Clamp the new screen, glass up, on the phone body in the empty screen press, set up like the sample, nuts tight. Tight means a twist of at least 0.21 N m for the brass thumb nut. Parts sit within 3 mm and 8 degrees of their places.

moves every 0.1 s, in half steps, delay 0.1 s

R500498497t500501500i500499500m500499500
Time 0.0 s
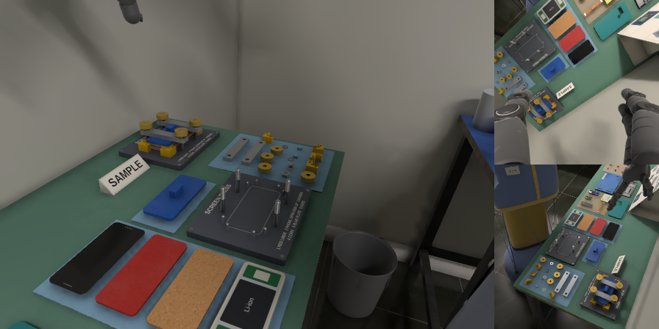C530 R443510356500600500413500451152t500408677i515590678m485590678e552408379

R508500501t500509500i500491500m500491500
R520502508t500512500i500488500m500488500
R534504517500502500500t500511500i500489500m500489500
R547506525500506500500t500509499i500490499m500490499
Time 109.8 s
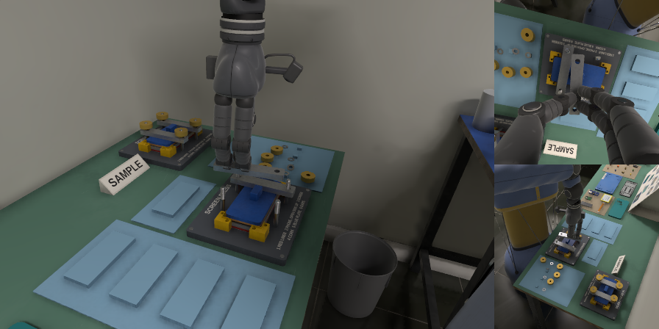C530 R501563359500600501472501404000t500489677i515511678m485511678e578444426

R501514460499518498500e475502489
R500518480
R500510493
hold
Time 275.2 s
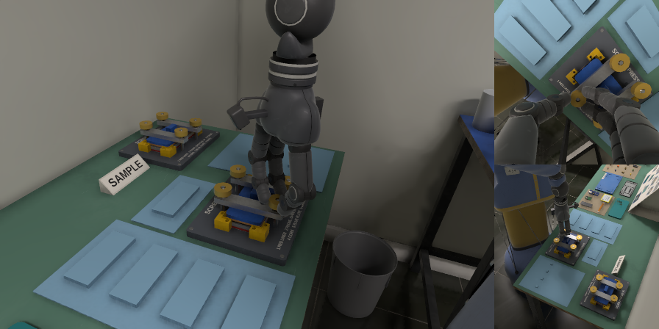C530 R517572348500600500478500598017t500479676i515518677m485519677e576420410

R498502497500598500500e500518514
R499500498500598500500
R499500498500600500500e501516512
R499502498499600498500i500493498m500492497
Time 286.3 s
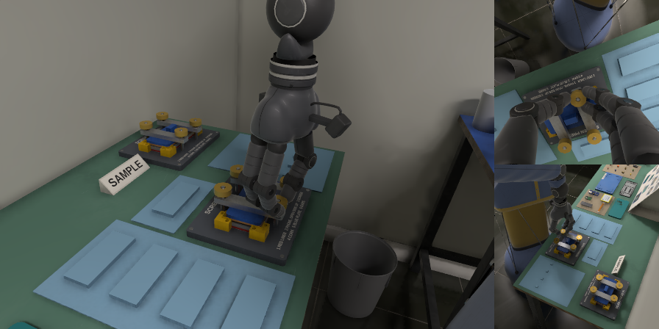C530 R517573349500600500418500443017t500479676i515519678m485519678e578436422

R499498496500594500500e503512508
R499498496500586500500
R499498496500574500500
R498498497499546498500
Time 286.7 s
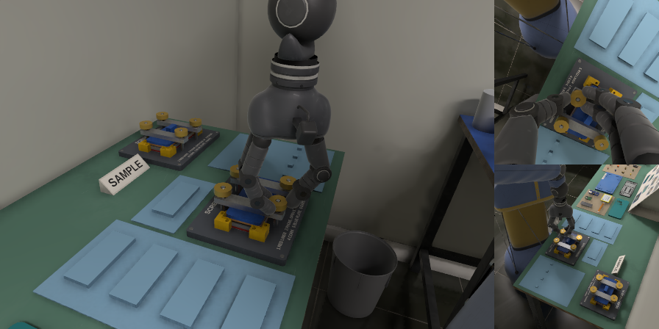C530 R517573349500600500400500505017t500479676i515519678m485519678e578439423

R498498497
hold
hold
R498498497501498502500t500506498i500495499m500495498
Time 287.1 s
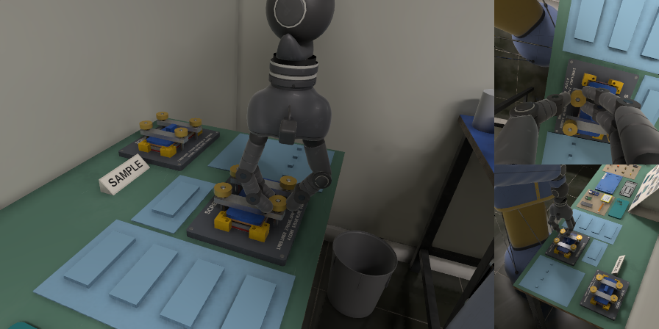C530 R517573349500600500402500519017t500479676i515519678m485519678e578439423

R498498497501494502500t500501500i500499500m500499500
R499498498500490500500t500499500i500501500m500501500e503494498
R499498498500484500500t500498500i500503500m500503500e503494498
R499498498500464500500t500497500i500504500m500504500
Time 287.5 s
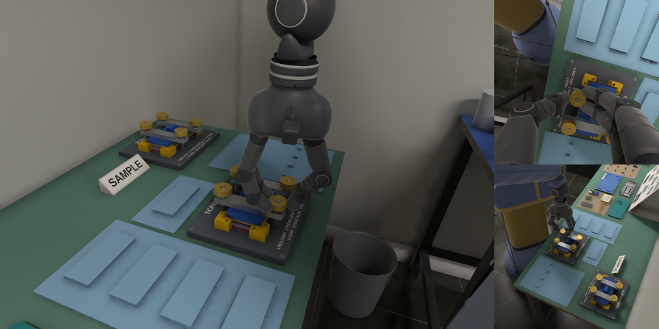C530 R517573349500600500401500512021t500476677i515520678m485520678e578438423

R500498497500440500500i500504500m500504500
R500498500500420500500t500498500m500503500e503494498
R500498500500408500500
R499498498500404500500m500502500e501490494
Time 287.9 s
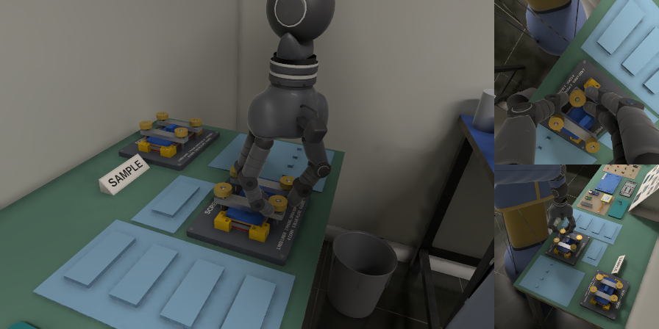C530 R517573349500600500409500458028t500474677i515524678m485524678e578437422

R499498498500402500500m500501500
R496498498501402502500i500501500e501490494
R497498500501404502500
R497498500500404500500e501490494
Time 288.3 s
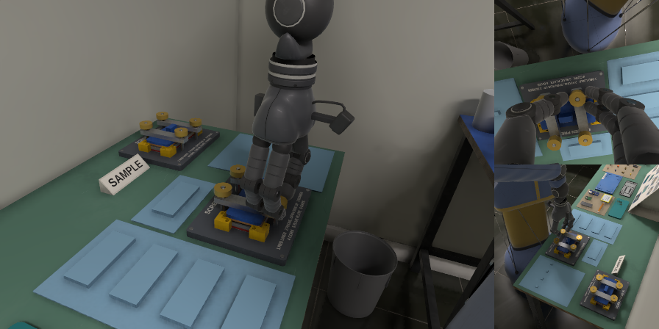C530 R517573349500600500459500409029t500474677i515524678m485525678e578434421

R499498498500402500500
R498498497500402500500e500490493
R498498497500402500500
R498498497500402500500e500490493
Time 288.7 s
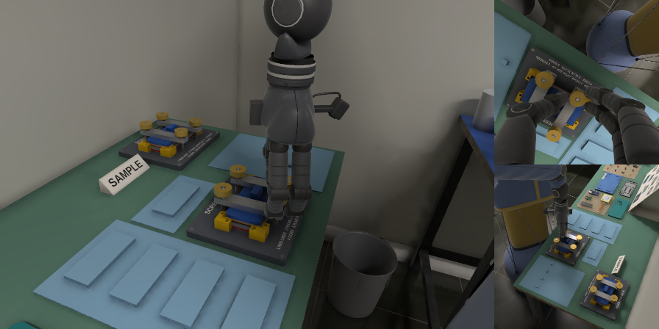C530 R516573349500600500530500405029t500474677i515525678m485525678e577432419

R498498497501404502500
R498498497501404502500e500488493
R498498497500402500500
R499498496500402500500e500490493
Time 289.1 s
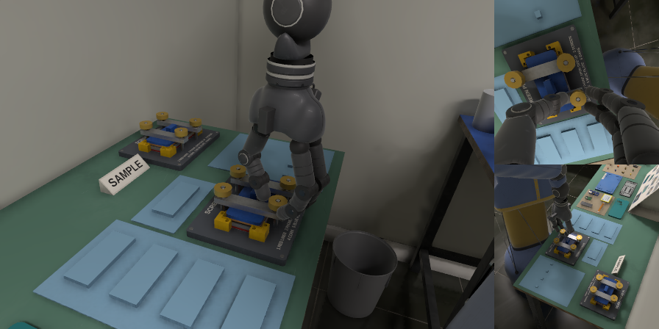C530 R516573349500600500586500448029t500474677i515525678m485525678e577429417

R499498496500402500500
R499498496500404500500e500488493
R499498496500404500500
R499498496500402500500e500490493
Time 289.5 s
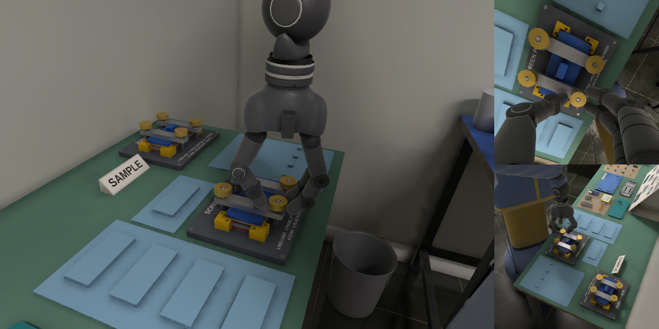C530 R516573349500600500598500517029t500474677i515525678m485525678e576426414

R499500496500402500500
R500498497500402500500e503488493
R502498496498402501500
R502498496498404501500e505488494
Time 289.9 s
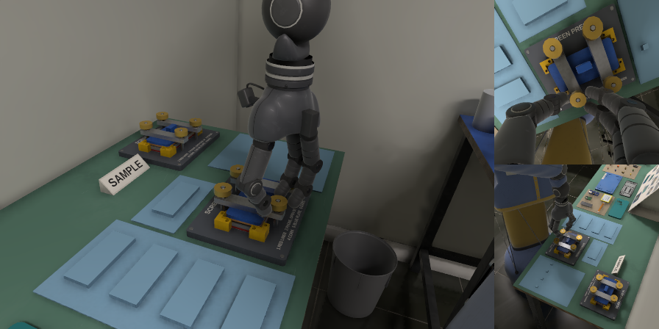C530 R516573348500600500569500573029t500474677i515525678m485525678e576424413

R502498496500404500500
R500498497500402500500
R500498497500402500500e501492494
R502498499500402500500
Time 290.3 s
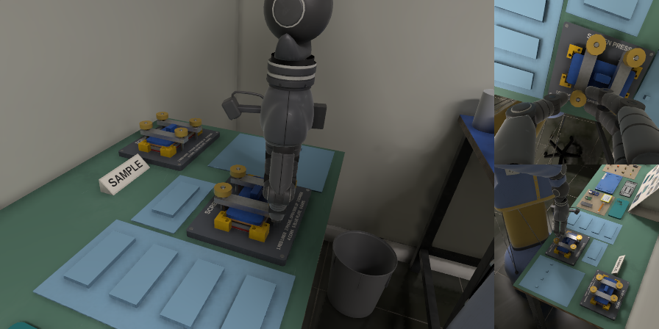C530 R516573348500600500504500600029t500474677i515525678m485525678e576421411

R502498499500402500500e501488492
R500498497500406500500
R500498497500416500500
R502498499500436500500e503494498
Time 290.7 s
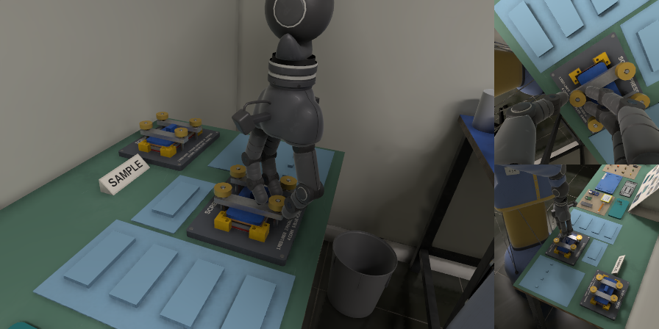C530 R517573348500600500433500574029t500474677i515525678m485525678e575418408

R500498500500466500500
R499498498500488500500
hold
hold
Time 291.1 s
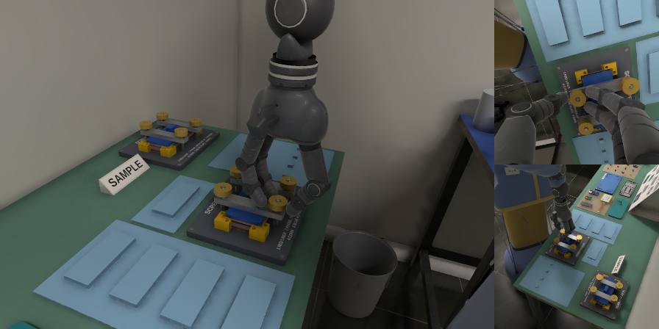C530 R517573348500600500422500562029t500474677i515525678m485525678e576418408

Rt500506500i500495500m500494500
hold
Rt500506500i500495500m500494500
Rt500501499i500495500m500494499
Rt500505498i500497499m500496499
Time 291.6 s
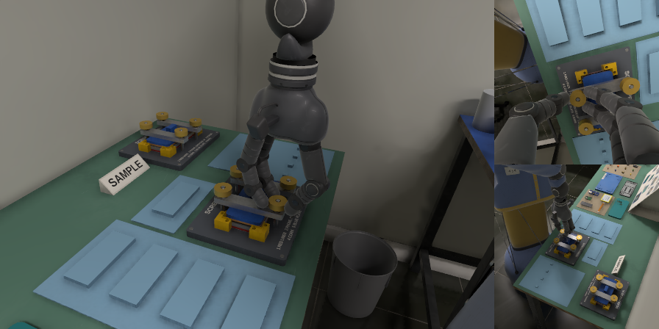C530 R517573348500600500422500562021t500477677i515520678m485520679e576418408

Rt500510496i500494498m500493497
Rt500515494i500492496m500491496
Rt500514495i500492497
R498498497500510500500i500492497m500491497
R498498497500536500500
R498498497500562500500e504508509
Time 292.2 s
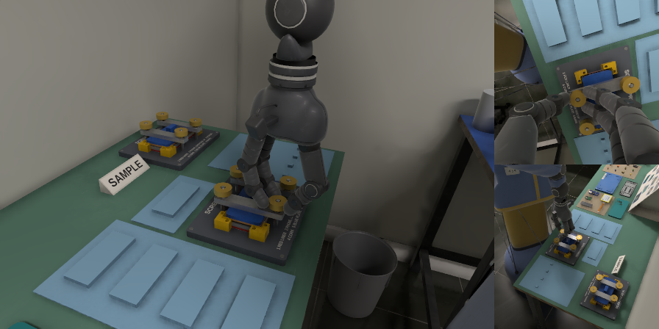C530 R517573348500600500429500571019t500478677i515520678m485519678e576418409

R498498497500584500500
R497498495500596500500e503512510
R497498495500598500500
R498498497502598499500
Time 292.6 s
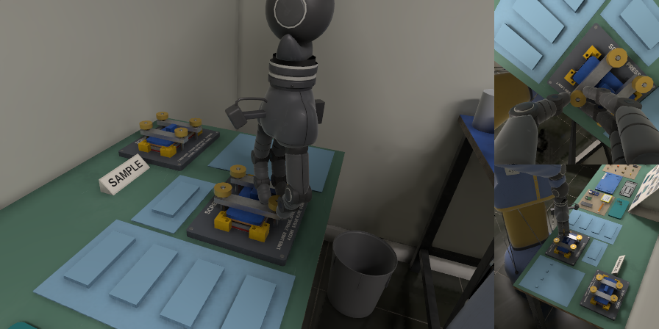C530 R517573348500600500479500598019t500478677i515520678m485520678e576420410

R496498498500598500500e504514512
R496498498500598500500
R496498498500598500500
R497498500500600500500e504516512
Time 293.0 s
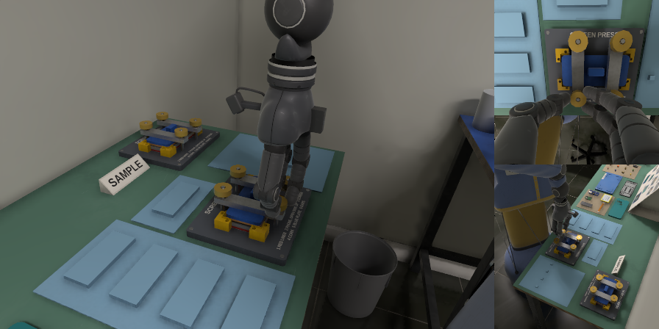C530 R516573348500600500557500582019t500479676i515520678m485520678e576424413

R497498500500600500500
R497498500502598499500
R497498500502598499500e502514513
R499498498500600500500
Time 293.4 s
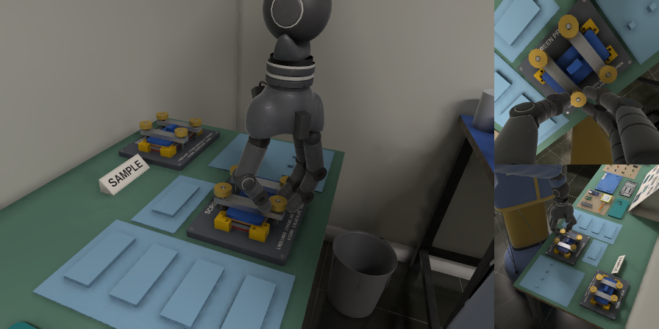C530 R516573348500600500595500532019t500479676i515521678m485520678e576426414

R500498500500598500500e506512513
R500498500500598500500
R499498498500598500500e504512509
R502498499500598500500
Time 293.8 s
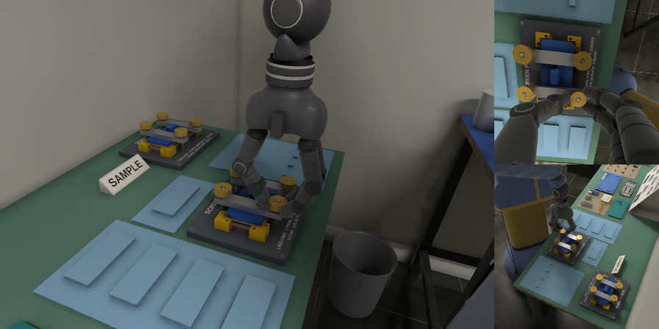C530 R516573349500600500592500460019t500479676i515521678m485520678e577428416

R502498499502600499500
R500498497500600497500e503514510
R500498497499598498500
R502498496500598500500e508512511
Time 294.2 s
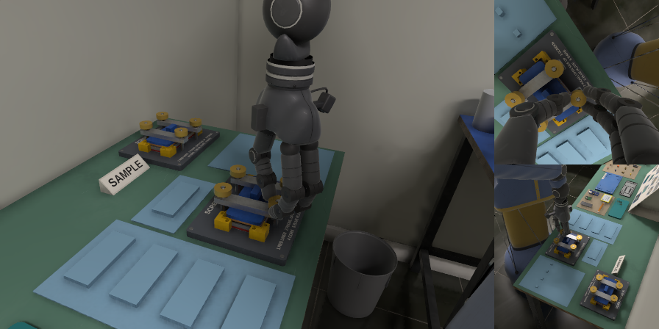C530 R516573349500600500533500406019t500479677i515521678m485520678e578432419

R502498496500600500500
R502498496502598499500e503512510
R501498494502596499500
R501498494500594500500e504512509
